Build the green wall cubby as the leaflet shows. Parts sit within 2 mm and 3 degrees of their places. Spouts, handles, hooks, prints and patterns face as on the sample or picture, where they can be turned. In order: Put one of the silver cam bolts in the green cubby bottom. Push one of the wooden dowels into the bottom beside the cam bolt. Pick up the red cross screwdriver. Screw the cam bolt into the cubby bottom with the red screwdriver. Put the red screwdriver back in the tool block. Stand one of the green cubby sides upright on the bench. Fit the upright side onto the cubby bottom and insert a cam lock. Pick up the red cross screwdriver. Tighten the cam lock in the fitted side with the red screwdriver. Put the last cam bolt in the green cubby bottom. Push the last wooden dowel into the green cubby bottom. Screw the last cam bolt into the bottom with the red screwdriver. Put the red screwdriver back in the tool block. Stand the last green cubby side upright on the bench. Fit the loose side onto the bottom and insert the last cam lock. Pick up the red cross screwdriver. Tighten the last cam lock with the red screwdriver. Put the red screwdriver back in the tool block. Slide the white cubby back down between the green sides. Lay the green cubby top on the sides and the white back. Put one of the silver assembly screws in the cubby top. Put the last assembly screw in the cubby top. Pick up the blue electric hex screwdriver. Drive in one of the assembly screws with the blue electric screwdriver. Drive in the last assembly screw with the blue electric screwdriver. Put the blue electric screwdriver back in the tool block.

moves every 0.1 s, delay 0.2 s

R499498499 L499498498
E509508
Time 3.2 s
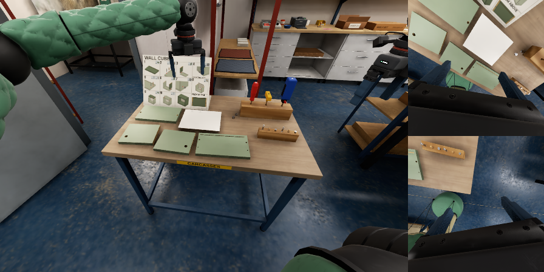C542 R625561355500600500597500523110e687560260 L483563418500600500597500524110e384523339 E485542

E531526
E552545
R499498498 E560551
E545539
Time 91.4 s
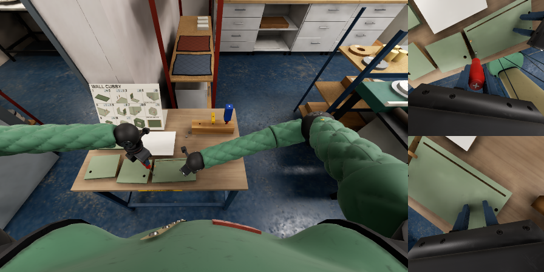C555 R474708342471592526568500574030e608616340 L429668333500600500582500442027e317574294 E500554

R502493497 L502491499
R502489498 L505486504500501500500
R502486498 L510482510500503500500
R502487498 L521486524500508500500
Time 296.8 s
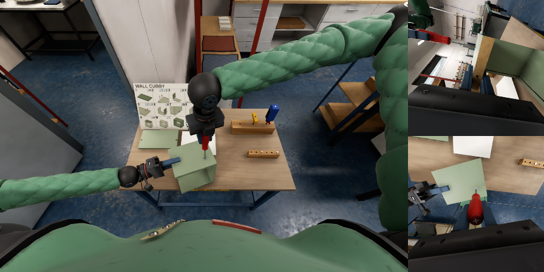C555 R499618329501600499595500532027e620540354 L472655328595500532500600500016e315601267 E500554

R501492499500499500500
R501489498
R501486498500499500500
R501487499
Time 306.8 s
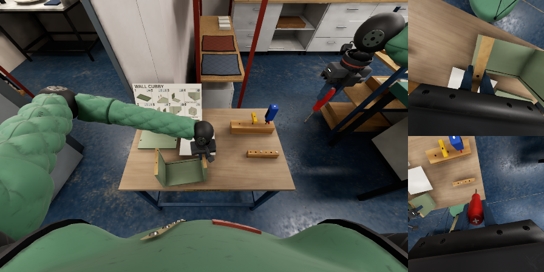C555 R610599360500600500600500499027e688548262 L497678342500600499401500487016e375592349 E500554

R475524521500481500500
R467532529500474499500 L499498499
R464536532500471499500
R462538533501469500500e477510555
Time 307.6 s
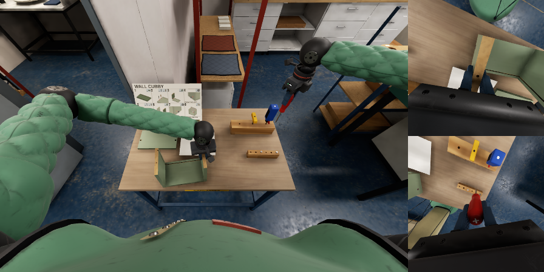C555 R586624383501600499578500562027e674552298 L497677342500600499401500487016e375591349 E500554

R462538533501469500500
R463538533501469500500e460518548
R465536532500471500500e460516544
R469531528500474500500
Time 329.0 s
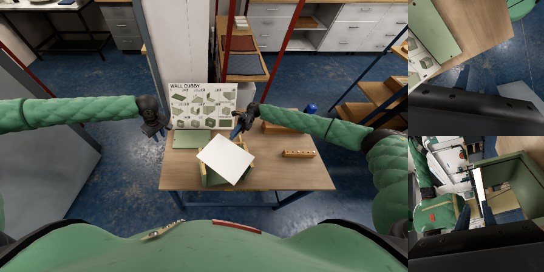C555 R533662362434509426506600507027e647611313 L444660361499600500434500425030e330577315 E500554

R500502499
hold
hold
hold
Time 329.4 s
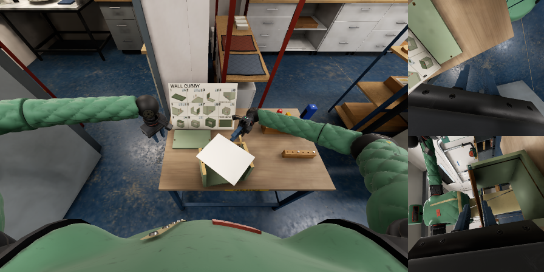C555 R535667364433499426499600500027e643616313 L444660361500600500434500425030e330577315 E500554

hold
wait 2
R499499499
hold
hold
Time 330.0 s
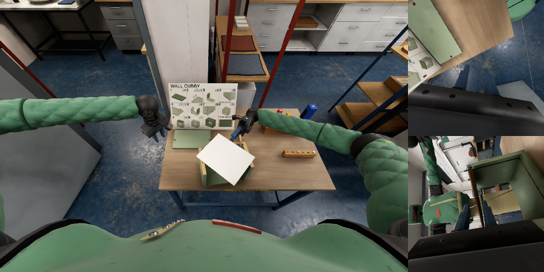C555 R535667364433500425500600500027e643616313 L444660361500600500434500425030e330577315 E500554

hold
R499498497
R496498495
R493499491
R490499487
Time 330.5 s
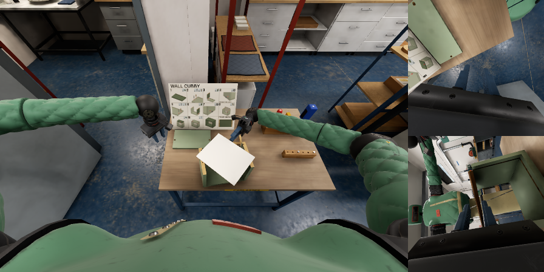C555 R534667363433500425500600500027e643616313 L444660361500600500434500425030e330577315 E500554

R488499484
R487499484
R487500484
R488500485e495503503
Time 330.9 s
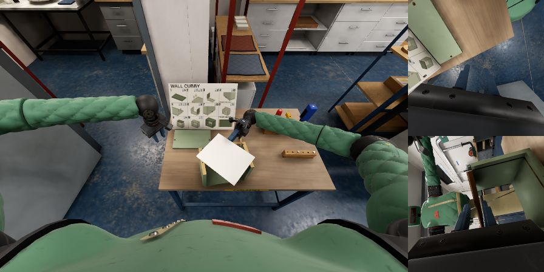C555 R529667358434500425500600500027e644617312 L444660361500600500434500425030e330577315 E500554

R492499490
R496498494
hold
hold
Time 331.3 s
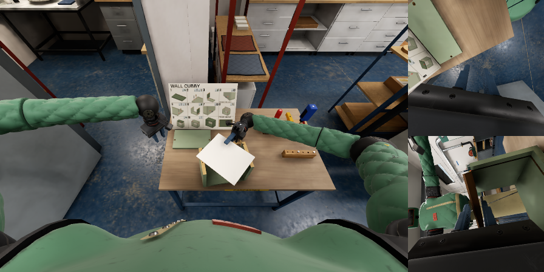C555 R525667353434500425500600500027e644618311 L444660361500600500434500425030e330577315 E500554

R500499499500500500473
hold
hold
hold
hold
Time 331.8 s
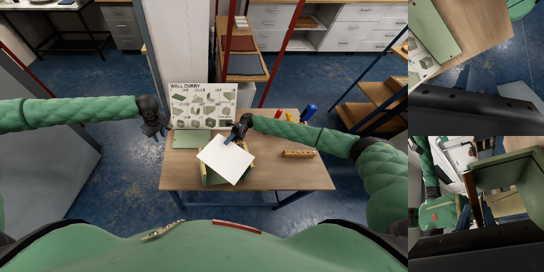C555 R524667353434500425500600500003e644618311 L444660361500600500434500425030e330577315 E500554

hold
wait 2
R501495499 L505499496500495500500
R501490499 L510499492500488500503
R500481499502500499500 L517500487500478500500
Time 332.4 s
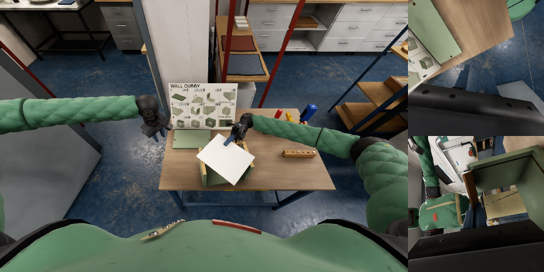C555 R524667353434500425500600500002e644618311 L444660361500600500435500424030e331577316 E500554

R499474498505499499500 L524500482500469500500
R499469498513498497500 L530500478500462500500
R499468498521498495500e512471509 L533500477501459500500e522522517
R498467498525497494500e512466511 L533500477501458500500
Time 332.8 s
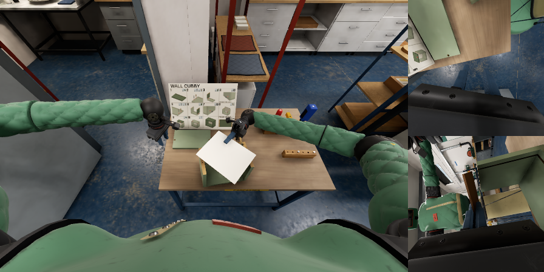C555 R524659353434506425501600506002e648612311 L453661355500600500467500406033e335584319 E500554

R498467498526495493500e510467511 L534500477500457500503
R497467498526494493500e506469512 L533501476499457500500
R498468499526493493500e503469514 L532501476500458500504
R497470499524491492500 L532501477501458500500
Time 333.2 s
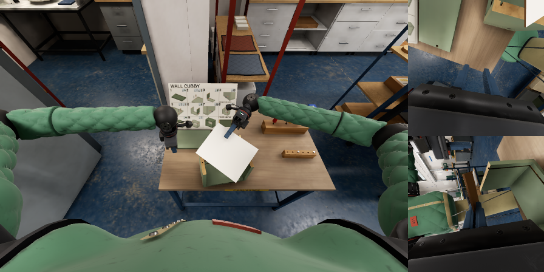C555 R523645352441540430510590543002e654597314 L467661345499600500529500404033e345595325 E500554

R497472499524490491500 L533501476500457500500
R496476498523490491500 L532501476500458500500
R494479497523489491500 L531501476500458500503
R492483497523489490500 L530501477500459500500
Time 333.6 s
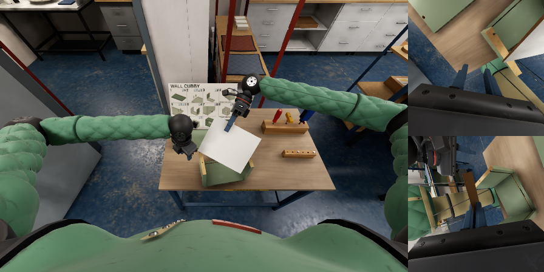C555 R522633352457571444512566574002e654584320 L481662335499600500580500441037e358610328 E500554

R490487497523488489500e483478524 L529500479501461500500e532533500
R489492496522488489500e480480525 L524500482501468500500e527526500
R487496495521488488500 L517500487500477499500
R487498495520488487500 L510500491500486499500
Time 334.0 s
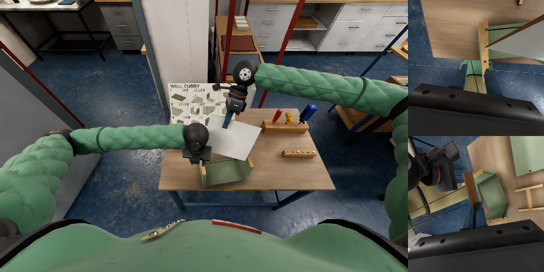C555 R519628352475590464507539592002e650577327 L492663326499600500599501489040e368622327 E500554

R487499495518488488500 L503499495500493500500
R489499496514490489500 L501499498
R492499496511492491500 L500499499
R495498497506495495500
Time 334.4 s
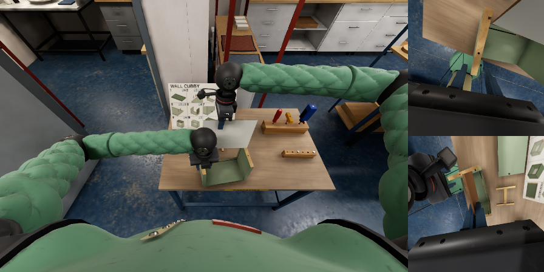C555 R514627350499600492491508599002e637570340 L498663323499600500599501514040e375629326 E500554

R498498498503498498500
hold
hold
hold
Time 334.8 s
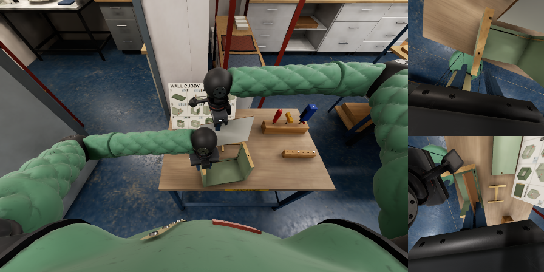C555 R512627350506600501486500599002e634568343 L498663323500600500599501514040e375629326 E500554

R499499499500500499500
hold
hold
hold
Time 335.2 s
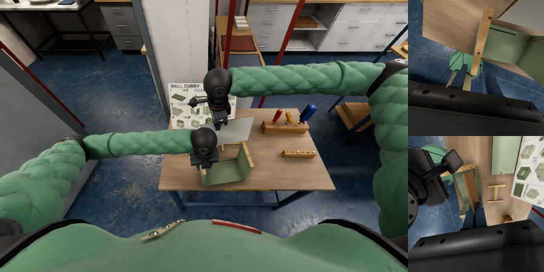C555 R512627350507600501486500599002e633568343 L498663323499600500599501514040e375629326 E500554

hold
hold
L500503499
L500509498
L499517498
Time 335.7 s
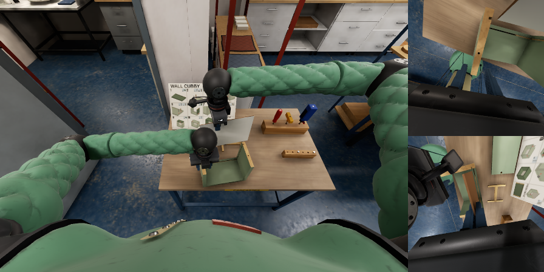C555 R512627350507600501486500599002e633568343 L498663323500600500599501514040e375629326 E500554

L499523498
L499525498501499500500
L500522498
L499515499
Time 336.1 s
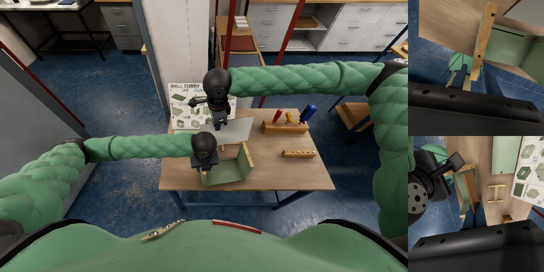C555 R512627350507600501486500599002e633568343 L498672322499600500599501514040e374632322 E500554

L500507499
hold
hold
L499499499500500500460
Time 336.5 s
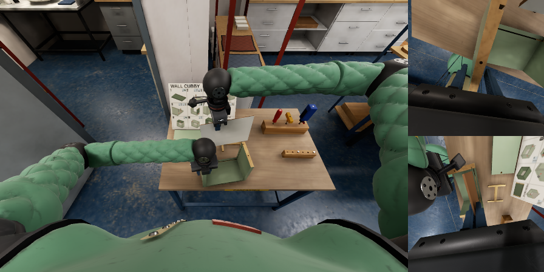C555 R512627350507600501486500599002e633568343 L498678322499600500599500515040e373634321 E500554

hold
hold
hold
hold
hold
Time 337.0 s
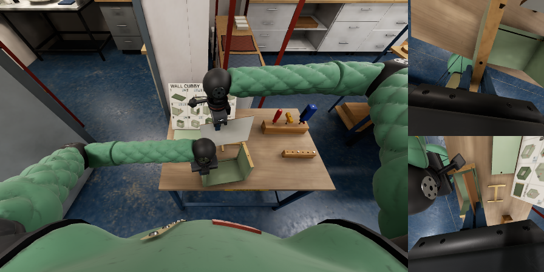C555 R512627350507600501486500599002e633568343 L498678322500600500599500515016e373634321 E500554

hold
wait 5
R500500498
R500502498
R500506498
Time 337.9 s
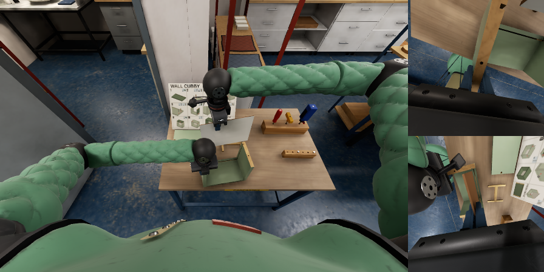C555 R512627350507600501486500599002e633568343 L498678322500600500599500515016e373634321 E500554

R500508498
R499510497501500500500
R498510497
R497505497
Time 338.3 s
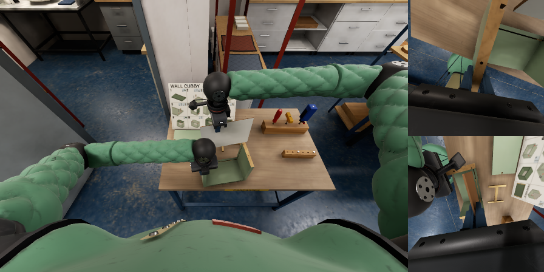C555 R512630349507600501486500599002e633570343 L498678322500600500599500515016e373634321 E500554

R495500498
R496498499
R497498500
R498498501500500501500
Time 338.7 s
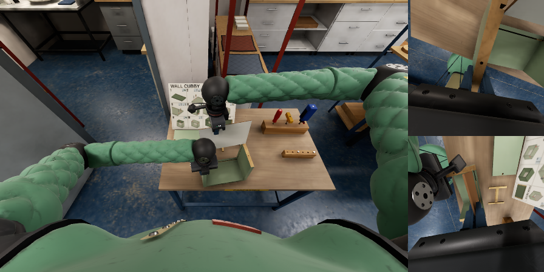C555 R511633349507600502486499599002e632572344 L498678322500600500599500515016e373634321 E500554

hold
R499499501
R499499501
R499498501
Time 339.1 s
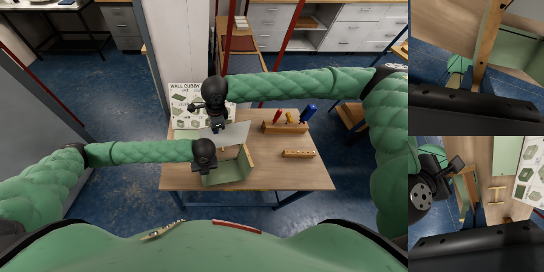C555 R510633350507600501486499599002e632572344 L498678322500600500599500515016e373634320 E500554

R499498501501501500500
R499498501
R499498501
R499499500501501501500
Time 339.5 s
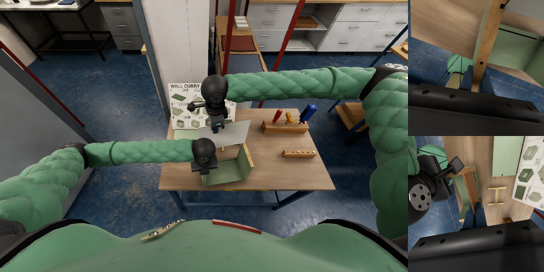C555 R510633350507600500486501599002e631572344 L498678322500600500599500515016e373634321 E500554

R499499499
R499499498502501502500
R499499497
R500499496
